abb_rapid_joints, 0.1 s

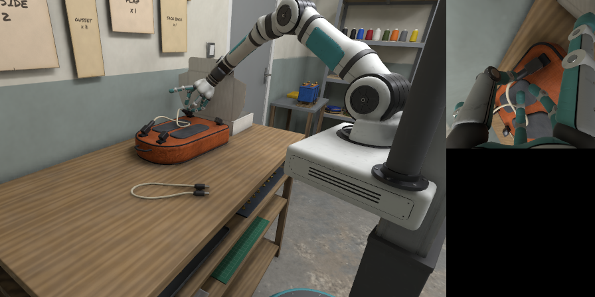R joints 10 52 70 49 42 137, 840 -12 151, 49 42 -77, -87 12 -48, 31, tips 0 -23 147, 111 -36 131, 14 19 147, -13 19 147, -113 -36 129. Torso joints 730. Base. Camera -124 715 452, 65 -65 -39, -69 -72 5
MoveAbsJ [10.2,51.8,69.9,49.0,41.8,136.9], vmax, fine, tool0;
g_MoveTo 30.7;
Set_thumb [0.0,-23.2,146.5];
Set_index [110.5,-36.2,131.3];
Set_middle [14.0,19.1,146.7];
Set_ring [-13.4,18.8,146.7];
Set_little [-112.6,-36.3,129.2];
Set_torso [730.3];
Set_base [0.0,0.0,0.0];

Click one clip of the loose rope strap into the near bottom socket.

MoveAbsJ [10.0,51.3,70.7,49.0,41.6,136.3], vmax, fine, tool0;
g_MoveTo 30.8;
Set_thumb [0.0,-23.5,146.6];
Set_index [114.2,-36.9,128.6];
Set_middle [13.7,19.0,146.6];
Set_ring [-14.1,18.9,145.9];
Set_little [-112.5,-36.1,129.3];
